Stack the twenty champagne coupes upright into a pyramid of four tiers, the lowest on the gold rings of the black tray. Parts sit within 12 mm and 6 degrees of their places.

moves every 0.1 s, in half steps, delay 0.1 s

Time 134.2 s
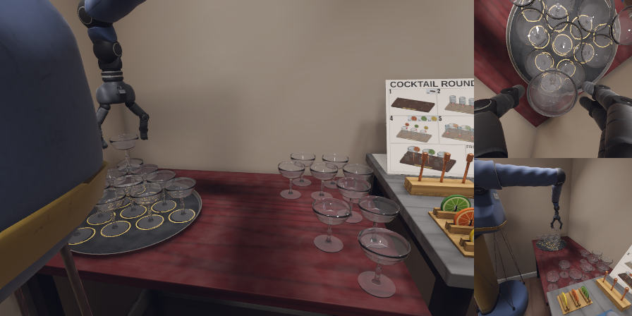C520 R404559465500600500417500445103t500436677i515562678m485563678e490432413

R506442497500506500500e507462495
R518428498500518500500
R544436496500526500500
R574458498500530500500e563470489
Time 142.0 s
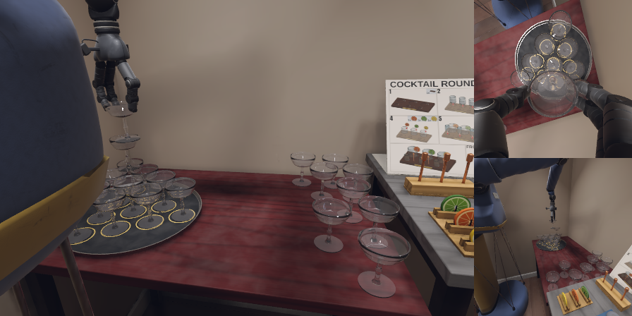C520 R412528443501600500418501557079t500447676i515549678m485550678e506403405

R444560492500490502500e450546519
R473584498500490502500e466556519
R492588497500490500500
R500572498502494502500
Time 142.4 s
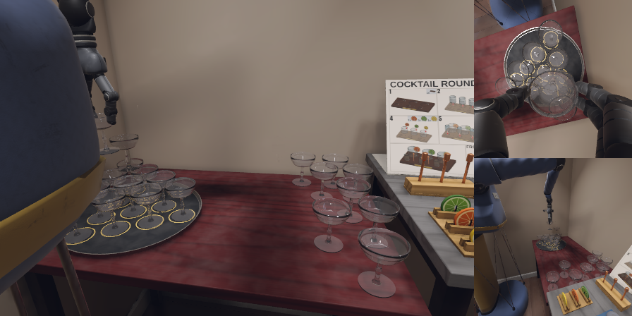C520 R399539441501600499414501551079t500447676i515549678m485550678e493410409

R499554496502496502500
R501528496
hold
hold
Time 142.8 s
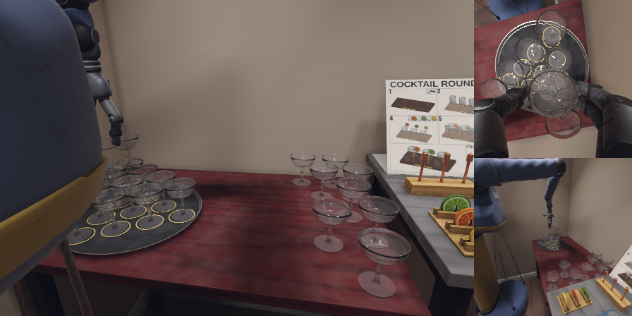C520 R399552441500600500412500547079t500447676i515549678m485550678e492418411

hold
R494512499
R492528499
R494532497
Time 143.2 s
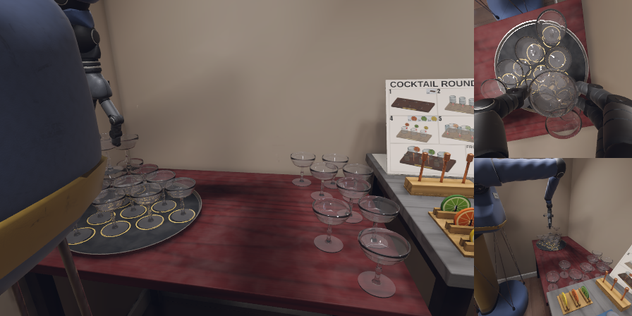C520 R399553441500600500412500548079t500447676i515549678m485550678e492419411

R496524499e490516503
R498514500
R500508498
hold
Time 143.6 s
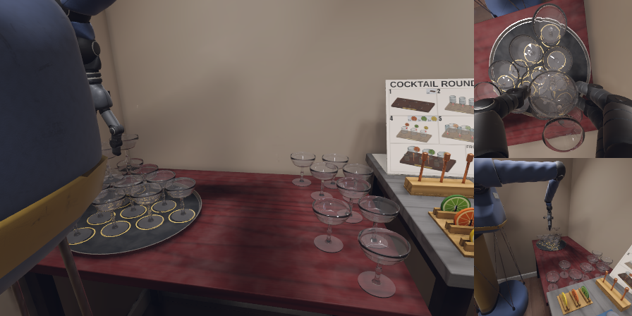C520 R398559441500600500412500548079t500447676i515549678m485550678e490423412

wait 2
Rt500508500i500493500m500494500
R498500498t500503500i500498500m500498500
Rt500499500i500501500m500501500
Rt500498500i500502500m500502500
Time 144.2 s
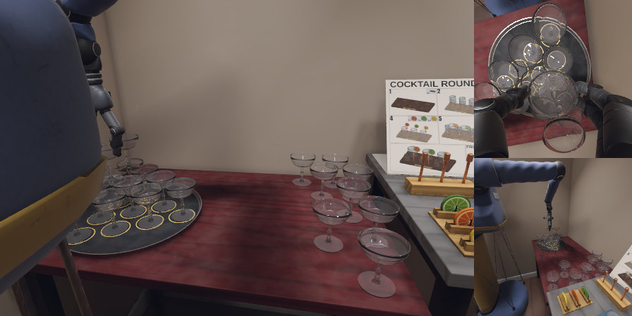C520 R398559441500600500412500548081t500446676i515549678m485550678e491423412

Rt500497500i500503500m500503500
R498500498t500496500i500504500m500504500
Rt500490500i500512500m500511500
Rt500492500
hold
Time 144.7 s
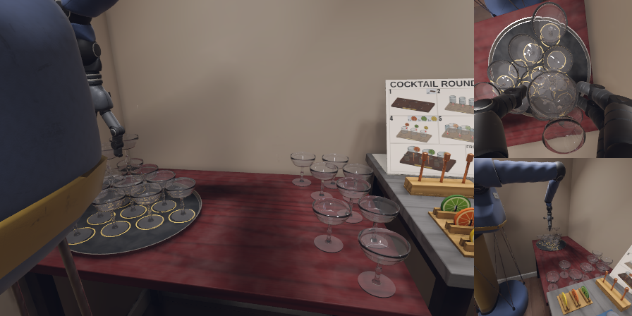C520 R398560441500600500412500548091t500441676i515554678m485555678e491423412

hold
hold
hold
R498494498
R498476498
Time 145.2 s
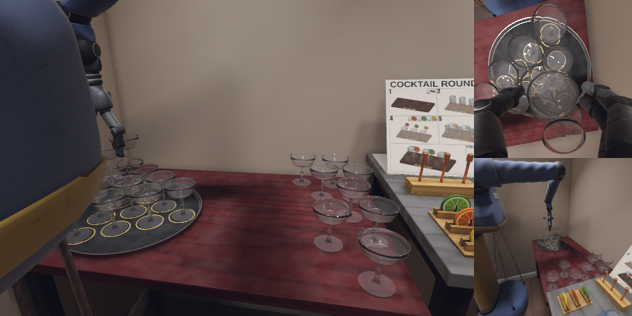C520 R398560441500600500412500548104t500436676i515562678m485562678e490423412

R500452498500498500500
R509432495500490498500
R523424491500484498500e524442487
R554444480500480500500e552446483
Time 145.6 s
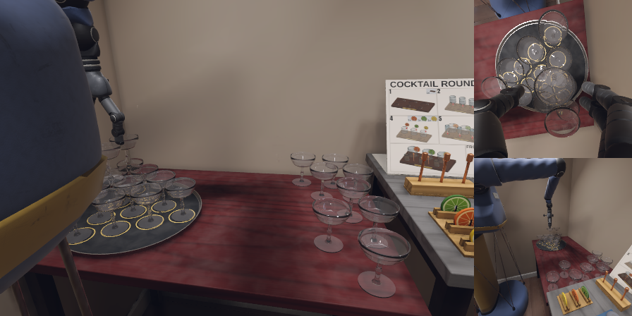C520 R400549440500600500410500543104t500436676i515562678m485562678e493417411

R585470472500478500500
R603494468498476500500
R605508469498476500500e592494481
R603518470498478498500e586492478
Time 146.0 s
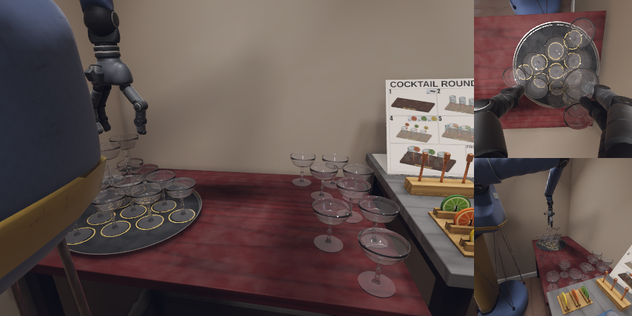C520 R419544435500600501404499527104t500436676i515562678m485562678e509408406

R603520468500478498500e584498476
R598522466500478498500e585502474
R598522466498478498500e585504472
R603522468498476498500e584504468
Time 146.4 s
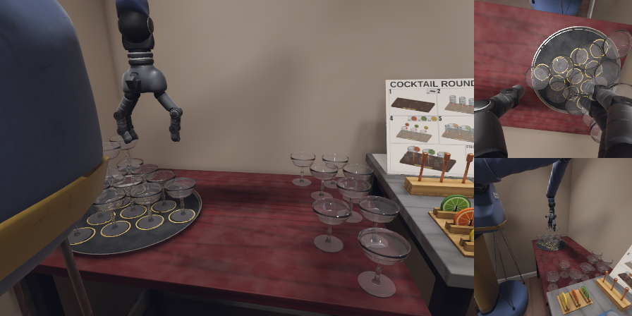C520 R442549428500600501401500510104t500436676i515562678m485562678e528407401

R601520468500476500500e582504464
R599522468500478500500e583504460
R601522468500478498500e581506459
R601520470500478498500e581506455
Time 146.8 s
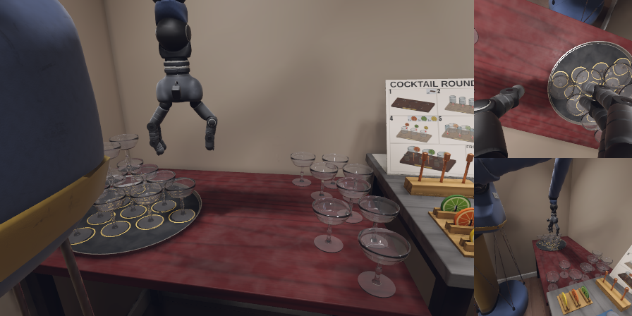C520 R464554421500600501400500492104t500436676i515562678m485562678e547407392

R601518468498478498500e582506450
R601520468498478498500e580512449
R601522468500478500500e581510442
R599522468500478500500e575508441
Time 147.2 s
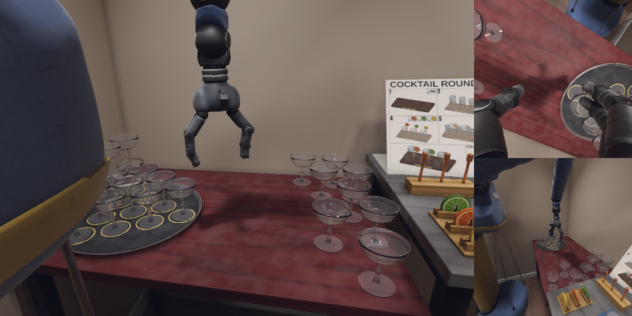C520 R487559414500600500403500475104t500436676i515562678m485562678e565408381

R601520468500478498500e572510440
R601520468500478498500e572512436
R599520470500476498500e570514434
R601520468500478498500e567514430
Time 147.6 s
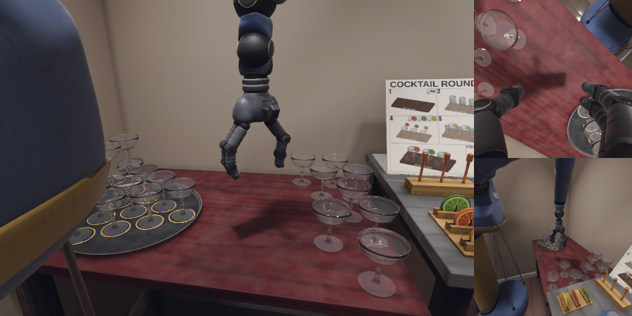C520 R510564407500600500409500458104t500436676i515562678m485562678e581409367

R601520468500478498500e567514426
R601522468500478500500e559516427
R599524470500478500500e560520423
R591524471500476498500e567550416
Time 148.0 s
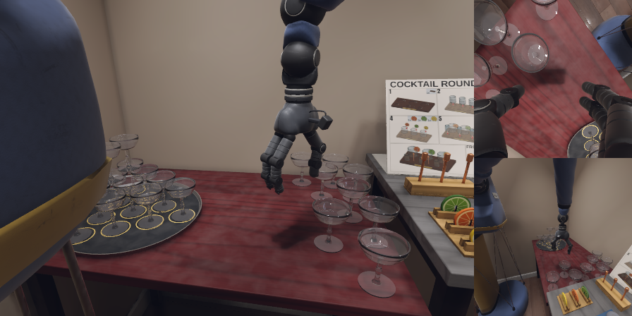C520 R532570401499600500418499443104t500436676i515562678m485562678e595412351

R581526473500478498500e570578410
R564528479500484498500e554578426
R544528484500490498500e535562449
R519516493502494498500e517534475
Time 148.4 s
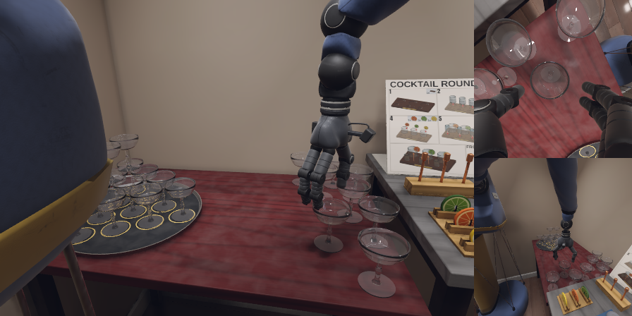C520 R549576396499600500427499432104t500436676i515562678m485562678e609425333

hold
hold
hold
R500518498t500508500i500496500m500495500e507530493
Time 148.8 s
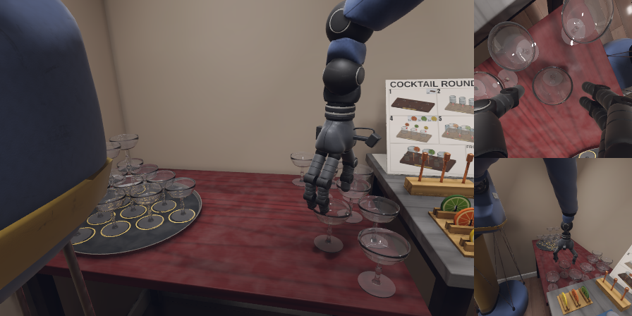C520 R551578395500600500428500431104t500436676i515562678m485562678e611429330

R500538498t500509500i500495500e509556493
R500542498t500507500i500495500m500495500e507556495
R500530500t500502500i500495500m500495500e507550491
R498514498500500500500t500499500i500495500m500495500e507532489
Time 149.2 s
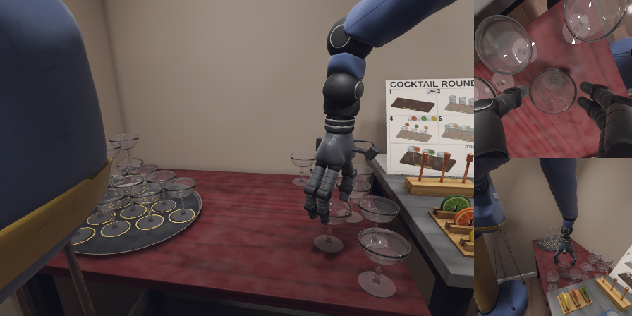C520 R551585395500600500428500431092t500444676i515558678m485558678e612437329

Ri500495500m500495500
Rt500501500i500495500m500495500
Rt500503500i500495500m500495500
R498498498t500505500i500495500m500495500
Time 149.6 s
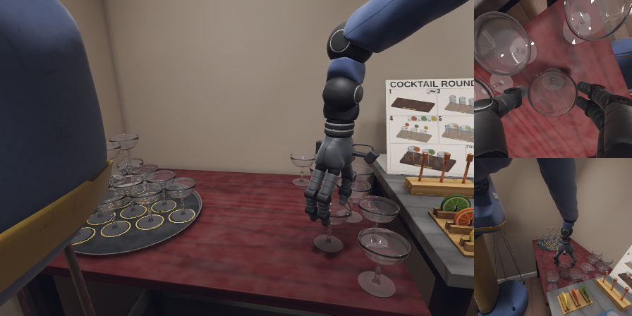C520 R551587395500600500428500431087t500443676i515552678m485552678e612441329

Rt500505500i500495500m500495500
R498498498t500500501i500495500m500500501
Rt500503500i500498500m500497500
Rt500507500i500495500m500494500
R498494498t500512499i500493499m500491499
R498476498m500492499e508506483
R496454499t500511499i500492499m500491499e512508472
R488432502500494500500
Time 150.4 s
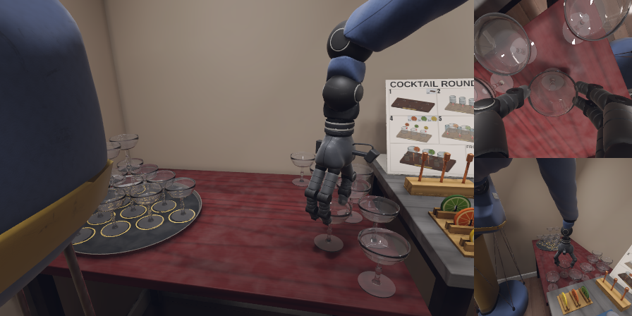C520 R551585395500600500428500431080t500447677i515549678m485549678e613441327

R475418508500488500500
R450428519500486498500
R425446530500486498500
R408464537498486500500e459478582
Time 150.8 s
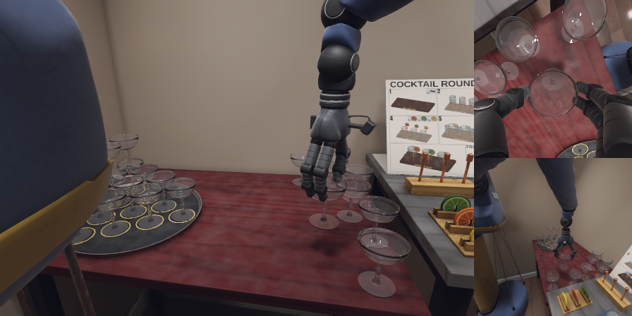C520 R546570397500600501433501426080t500447677i515549678m485549678e613437327

R403474540498484500500e452484589
R403478540500484500500e448486588
R404480535500486500500
R402476538500486500500
